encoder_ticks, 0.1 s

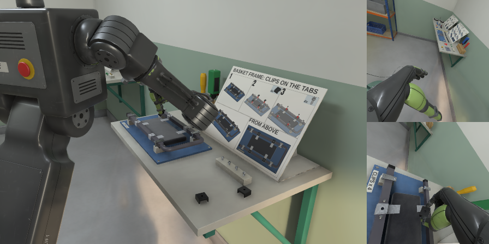R joints 37 32 -52 118 18 -90 36, 462 -123 83, 6 -21 -98, 95 30 -1, 12, tips 15 28 124, 15 66 125, 7 45 63, -10 42 56, -22 42 51. L joints -36 62 83 125 80 -91 89, 333 481 368, 57 -50 -65, -45 -85 27, 96, tips 15 12 123, 21 -106 124, 4 -106 125, -13 -107 122, -28 -104 102. Torso joints 463. Base. Camera -515 -598 467, 87 33 -37, 36 -93 0
2472,2410,1452,3389,2257,1020,2458,12,15,28,124,15,66,125,7,45,63,-10,42,56,-22,42,51,1636,2757,2991,3471,2964,1007,3064,96,15,12,123,21,-106,124,4,-106,125,-13,-107,122,-28,-104,102,463,0,0,2048

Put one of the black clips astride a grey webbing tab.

2461,2404,1483,3376,2270,1012,2532,0,16,42,120,17,52,121,7,45,63,-10,42,56,-22,42,51,1636,2756,2990,3471,2963,1008,3064,96,15,12,123,21,-106,124,4,-106,125,-13,-107,122,-28,-104,102,464,0,0,2048
